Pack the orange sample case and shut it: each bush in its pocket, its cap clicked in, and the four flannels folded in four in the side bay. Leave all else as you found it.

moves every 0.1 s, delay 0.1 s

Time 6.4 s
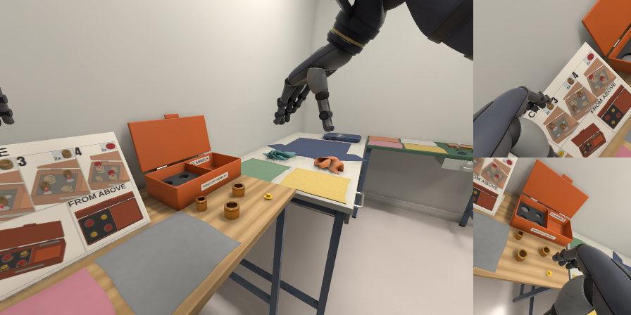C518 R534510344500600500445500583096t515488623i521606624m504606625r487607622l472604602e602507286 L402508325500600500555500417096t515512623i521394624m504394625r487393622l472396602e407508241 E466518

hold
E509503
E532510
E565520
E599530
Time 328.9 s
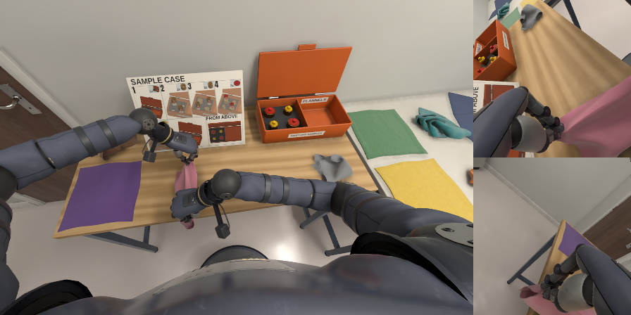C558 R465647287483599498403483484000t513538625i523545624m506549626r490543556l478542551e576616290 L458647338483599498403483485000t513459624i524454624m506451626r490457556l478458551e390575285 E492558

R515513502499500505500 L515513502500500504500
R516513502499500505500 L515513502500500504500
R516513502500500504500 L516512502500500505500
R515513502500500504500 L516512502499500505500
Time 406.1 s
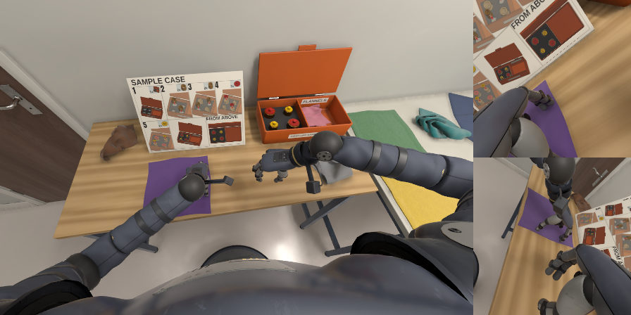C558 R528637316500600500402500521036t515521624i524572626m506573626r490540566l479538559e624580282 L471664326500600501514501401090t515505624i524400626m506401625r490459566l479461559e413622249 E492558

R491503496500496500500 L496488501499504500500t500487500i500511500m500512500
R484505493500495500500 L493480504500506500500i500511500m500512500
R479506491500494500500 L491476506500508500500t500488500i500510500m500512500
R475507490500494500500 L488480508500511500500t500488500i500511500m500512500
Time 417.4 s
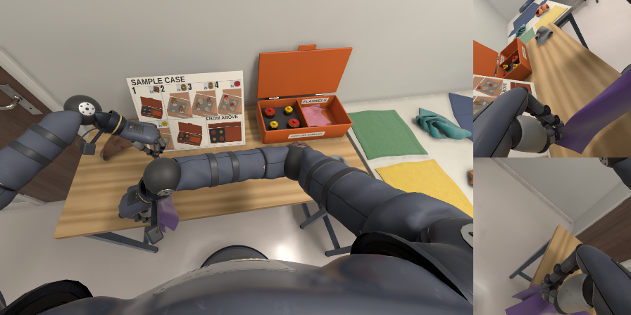C558 R441629283500600500401500487000t514536625i523546624m506549626r490543556l478542551e540598309 L434629335500600500401500486000t516461625i524450626m506451625r490457556l478458551e377581264 E492558

hold
hold
hold
hold
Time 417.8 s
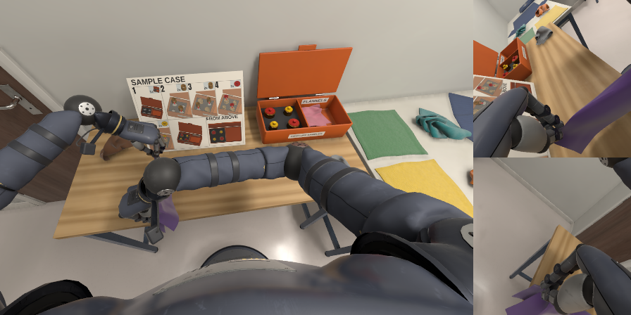C558 R441629283500600500401500487000t514536625i523546624m506549626r490543556l478542551e540598309 L434629335500600500401500486000t516461625i524450626m506451625r490457556l478458551e377581264 E492558

hold
hold
R503506500 L503505500
R506512500 L506512500
R508516501 L508516501
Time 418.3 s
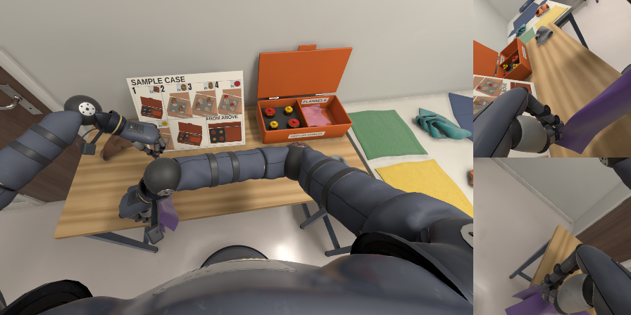C558 R442631283500600500401500487000t514536625i523546624m506549626r490543556l478542551e541600309 L435631335500600500401500486000t516461625i524450626m506451625r490457556l478458551e378582264 E492558

R510516501500500501500 L510517501
R513516502500500502500 L513515502500500502500
R515513502500500503500 L516513502500500503500
R518510502499500504500 L517510502500500504500
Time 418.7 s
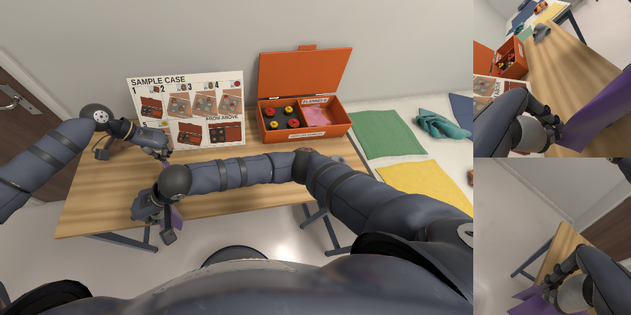C558 R446637284498600500401498487000t514536625i523546624m506549625r490543556l478542551e549603308 L439637336498600500401498487000t516461625i524450626m506451625r490457556l478458551e381586267 E492558

R520509502499500505500 L519509502499500505500
R519509503499500505500 L519508503499500505500
R519510503499500505500 L519509503500500505500
R518511502499500505500 L518510502500500505500
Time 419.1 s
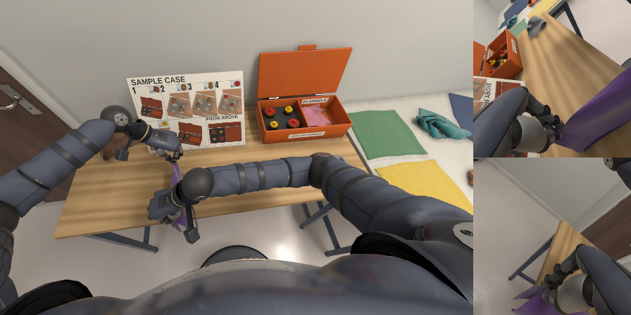C558 R454641285491600499401491487000t514536625i523545624m506549625r490543556l478542551e561606305 L447641337491600499401491487000t516461625i524450626m506451625r490457556l478458551e386588272 E492558

R517512502499500505500 L517512502499500505500
R516513502500500505500 L516513502499500505500
R516514502500500505500 L516513502500500505500
R516514502499500505500 L516513502500500505500
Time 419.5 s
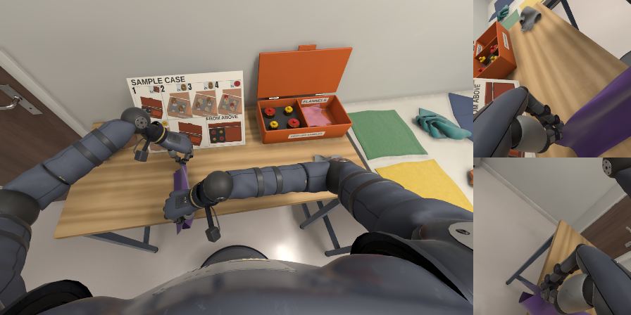C558 R461647286484599498402484487000t514536625i523545624m506549625r490543556l478542551e572607302 L454647338484599497402484487000t516461625i524450626m506451625r490457556l478458551e391591277 E492558

R516514502499500505500 L516513502500500505500
R516514502499500505500 L516513502500500505500
R516514502499500505500 L516513502499500505500
R516514502499500505500 L516514502499500505500
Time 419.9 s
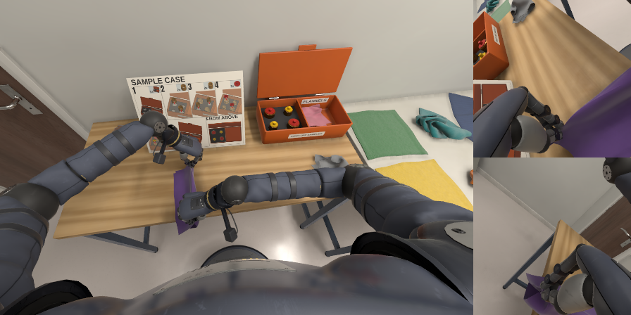C558 R467652287477597497404476487000t514535625i523545624m506549625r490543556l478542551e582607298 L460652339477597497404477487000t516461625i524450626m506451625r490457556l478458551e398593281 E492558

R516514503500500505500 L516514502500500506500
R516514503499500506500 L516514502500500506500
R516513502499500507500 L516513502499500506500
R515512502499500506500 L515512502499500506500
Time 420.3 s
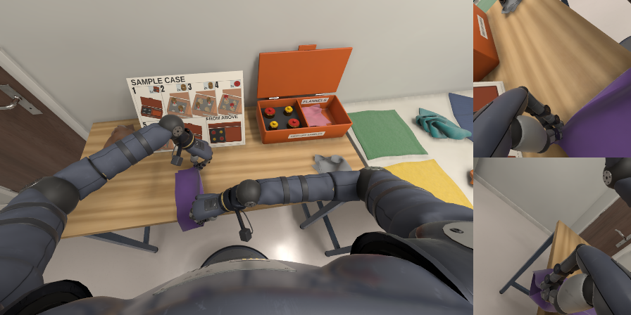C558 R474658288469595496406468487000t514535625i523545624m506549625r490543556l478542551e590605296 L467658340469595496406468487000t516461625i524450626m506451625r490457556l478458551e406595286 E492558

R512511502499500505500 L513510501500500505500e515500510
R507507501 L507506501500500503500
R502502500500500501500 L502502500
Lt505456474
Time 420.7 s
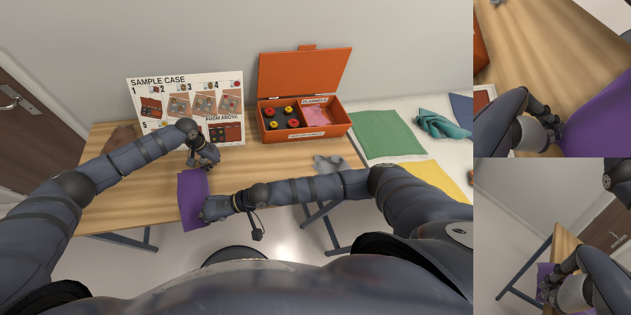C558 R478662288463593495408463488000t514535625i523545624m506549625r490543556l478542551e593602297 L471662340463593495408463487000t516461625i524450626m506451625r490457556l478458551e410595288 E492558

hold
hold
hold
hold
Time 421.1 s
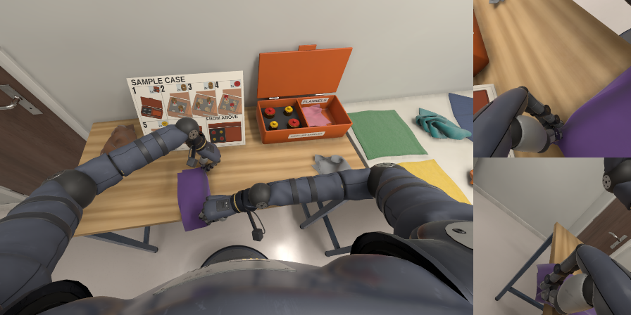C558 R478662288463593495408463488000t514535625i523545624m506549625r490543556l478542551e593602297 L471662340463593495408463487000t516460625i524449626m506451625r490457556l478458551e410595289 E492558

R501501500t507544476i493483491m497480487 L501500500t505457475i492523489m498518488
R502501500t504531485i497493496m499490492r500499502l500499501 L502501500t503471485i496513494m499509493r500501502l500501501
R504502500t502507496i501510501m500508498r500498506l501499503 L503501500t500496496i499495499m500492498r500501504l501502505
R504501500t501491499i502522502m501519500l501498505 L504502501t499513499i499488499m500482500r500502505l501503506
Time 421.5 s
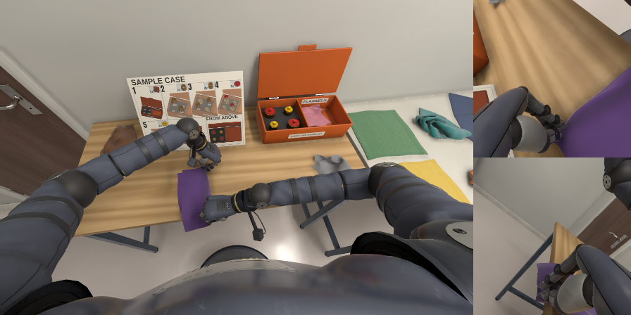C558 R479662288463593495408463488000t514536624i523548624m503550624r490542558l478541552e594602297 L471662340463593495408463487000t517460624i526448626m508449624r490458558l478460552e411596289 E492558

R503501500t501488500i501523502m503521502 L504502501t497516500i497487499m499481501r500501504l501501507
R503501500t500485502i499518500m502515502r500500502l500499503 L503501500t498518501i499483499m499484501
Rt500494501i499506499m501505500r500500502 Lt499507501i499491501m499495501r500500502
Ri499500499r500500502l500500502 L501500500r500500502l500500501
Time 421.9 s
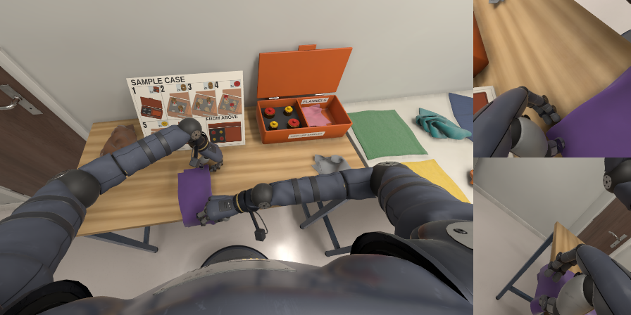C558 R480663288463593495408463488031t515524625i524570625m507570626r490541563l478539556e594601297 L473663340463593495408463487031t515476624i523431625m506430625r490459562l479461559e412596289 E492558

Ri500498500m500498500r500500502 Li500500501r500500502
Rr500500502l501500502 Li501500500r500500502
Lm501501500r500500502
Rr500499501l500500502
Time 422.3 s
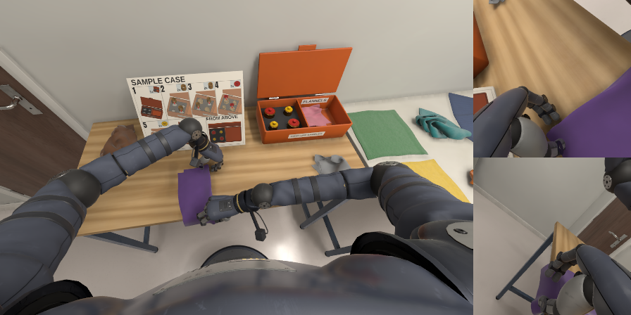C558 R480663288463593495408463488028t515525624i524568625m507568626r490541565l479539558e594601297 L473663340463593495408463487028t515475625i524432625m506431626r490459565l478461559e412596289 E492558

Rr500499501l500500501 Lr500501501
R500500500
Li500499501
hold
R500499500 L500499500
R502494500 L501494500500499499500i500498500
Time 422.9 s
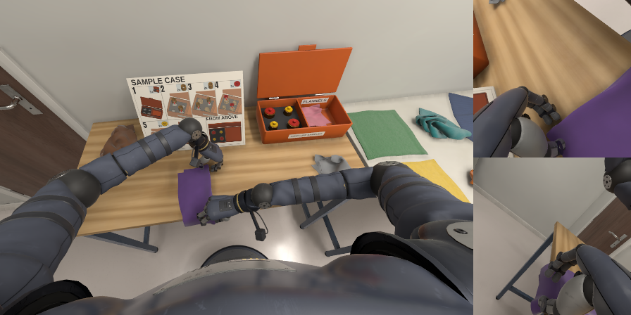C558 R480663288463593495408463488028t515525624i524568625m507568626r490540566l478539559e594601298 L473663340463593495408463487028t515475625i524433626m507432626r490460566l478461559e412596289 E492558

R505488501 L503487500500498498500
R507483501 L504481501501497497500
R509481501 L505479500501496497500i500501500
R510481501 L504479499501494496500i500501500
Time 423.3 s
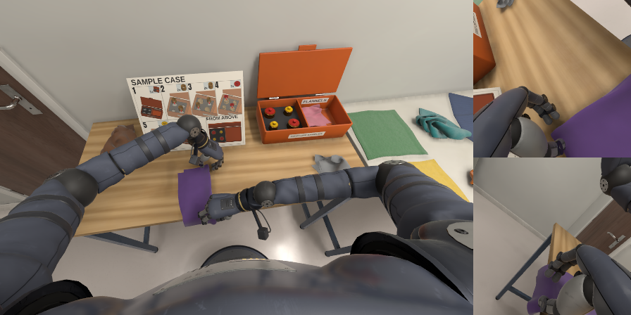C558 R482657289463593495408463488028t515525624i524568625m507568626r490540566l478539559e598598297 L474657341466594495407466484029t515475625i524431626m507432626r490460566l478461559e410594289 E492558

R511484502 L502481497501492496500
R512489503500500501500 L499485494501489497500
R513494503 L496490490501487497500
R515497504 L493492489502485497500
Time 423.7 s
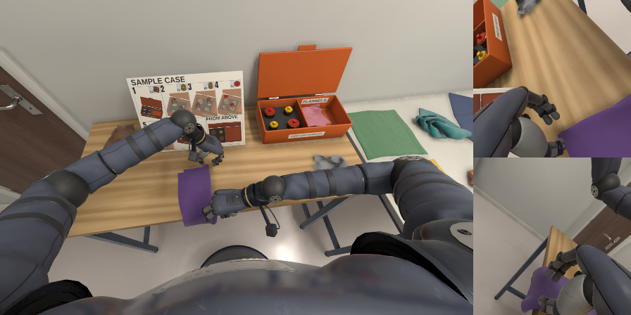C558 R487651290462592495408462488028t515525624i524568625m507568626r490540566l478539559e604593298 L475650339472596492409471471028t515475625i524432626m507432626r490460566l478461559e405594286 E492558

R515498503 L493492488502484497500
R516498503500500501500 L493492487502483497500
R516498503 L493492487502483497500
R515497504499499501500e501468519 L492492487502483497500
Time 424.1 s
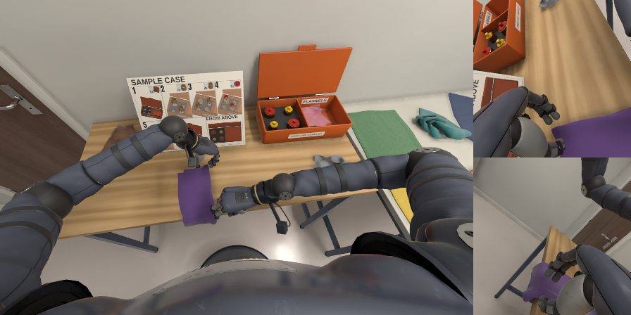C558 R494650291461592496409461488028t515525624i524568625m507568626r490540566l478539559e608585300 L472646333479597489417476449028t515475625i524432626m507432626r490460566l478461559e398596279 E492558

R515497504e491453532 L492491487502483497500
R515498506500500500500e482448537 L492492487502483497500
R516499505500500500500 L493493487503484497500
R517499504 L493494486503484497500
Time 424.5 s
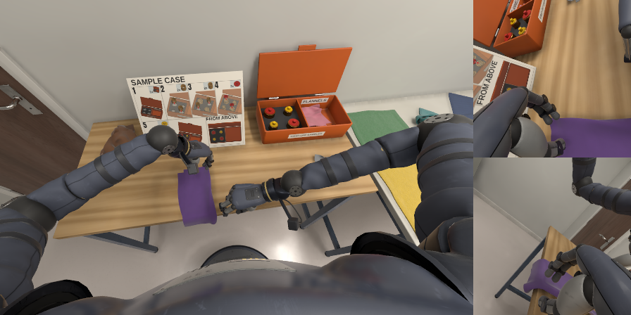C558 R500649293460592495409460488028t515525624i524568625m507568626r490540566l478539559e603566312 L469643328486598488432482429028t515475625i524432626m507432626r490460566l478461559e392597271 E492558

R518499503500500501500e499480505 L494495484504484497500
R518499504e503486500 L495495484505484497500
R517500505e505489498 L496497484505484497500
R516501505499500500500e506491497 L496499483506484497500
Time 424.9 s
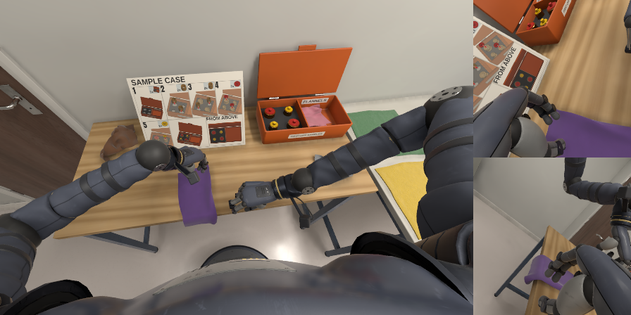C558 R507649295459591495410459488028t515525624i524568625m507568626r490540566l478539559e604559313 L467641322493599492450490414028t515475625i524432626m507432626r490460566l478461559e388599262 E492558

R516501505e507492496 L496500483507485498500
R516501505500499501500e508494495 L496500482507485498500
R516501505e511497492 L498501481508485498500
R516501506500500501500e513498490 L498501481508485498500
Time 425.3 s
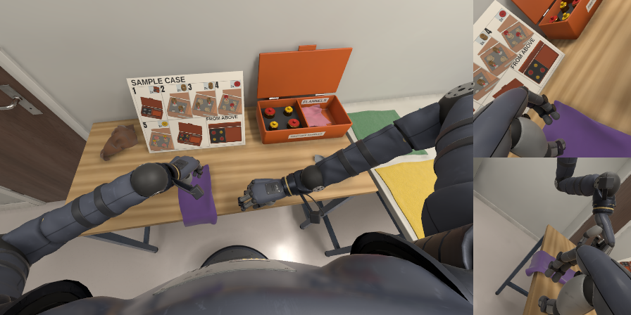C558 R514649297458591495410458487028t515525624i524568625m507568626r490540566l478539559e608556310 L465640315498600502471501404028t515475625i524432626m507432626r490460566l478461559e388603252 E492558

R515501506e511500490 L498501482508486498500
R514502505e510500491 L497502484507487498500
R512501505500500501500e508501492 L498502486506488498500
R510501504e507499494 L499501489505490499500
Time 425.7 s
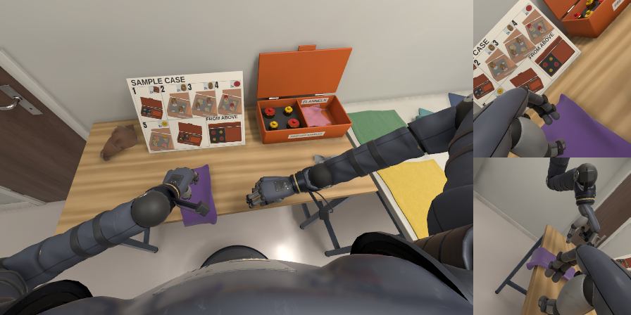C558 R520650300457590495411457488028t515525624i524568625m507568626r490540566l478539559e613556306 L464641308500599513491513401028t515475625i524432626m507432626r490460566l478461559e389608243 E492558

R507500502e504499496 L499501492504493499500
R504500501e502499498 L500501495
R501500501
hold
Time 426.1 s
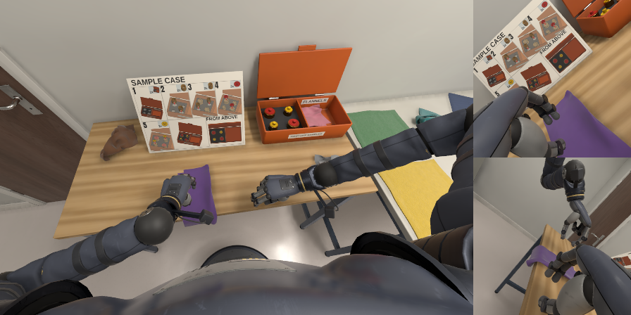C558 R523650301456590495411456488028t515525624i524568625m507568626r490540566l478539559e614556305 L464641305500598517499518402028t515475625i524432626m507432626r490460566l478461559e390609239 E492558

hold
L500501496503499501500t500503500i500496500m500496500
L501503491507498501500t500512500i500488500m500488500
L502505485511498500500t500520500i500480500m500480500
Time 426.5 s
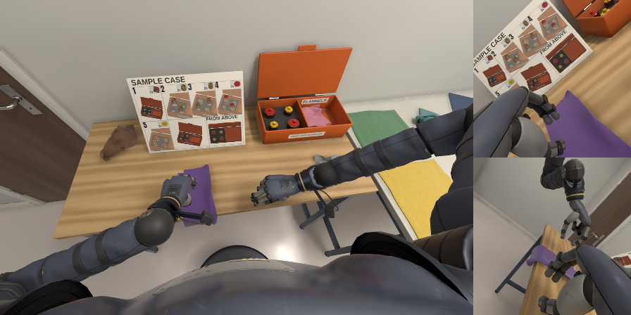C558 R523650301456590495411456488028t515525624i524568625m507568626r490540566l478539559e614556305 L464642304500598520500520402032t515477625i524430626m507430626r490460566l478461559e390610236 E492558

L502506482513498500500t500525500i500475500m500475500e499501476
L502507480515497501500t501523499i500479500m500476499e501501474
L502508479516496501500t501516499e504502473
L503509478517496501500i500493499
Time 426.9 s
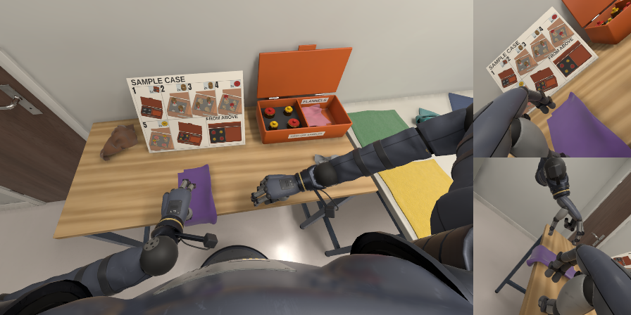C558 R523650301456590495411456488028t515525624i524568625m507568626r490540566l478539559e614556305 L465644297498592539504539408088t515504625i524401626m507401625r490460566l478461559e391610225 E492558

L504511479517497501500
L504514482517497501500
L503517485517497501500
L502520488517497502500
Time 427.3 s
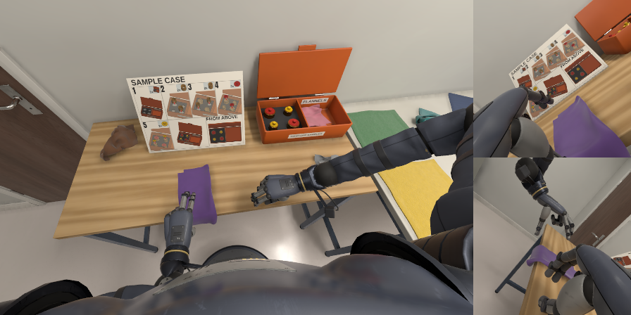C558 R523650301456590495411456488028t515525624i524568625m507568626r490540566l478539559e614556305 L466649290494580560507561421096t515509624i524397625m507397625r490460566l478461559e395612217 E492558

R500500500 L502523491517497502500
L503526494515498502500
L502529498512499501500
L501529503508499501500
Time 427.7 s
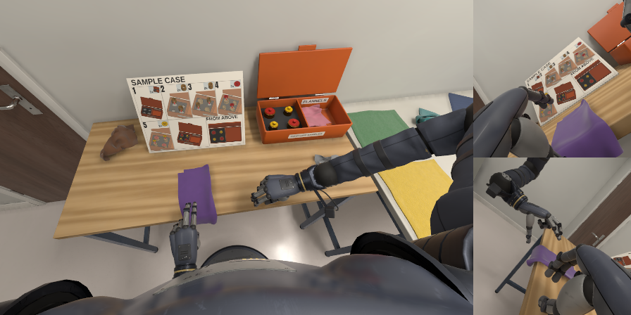C558 R523650301456590495411456488028t515525624i524568625m507568626r490540566l478539559e614556305 L467658287490563577508578437096t515509624i524397625m507397625r490460566l478461559e402617215 E492558

L500527506504499501500
L499522507502500501500
L499517506502500500500
L500510503
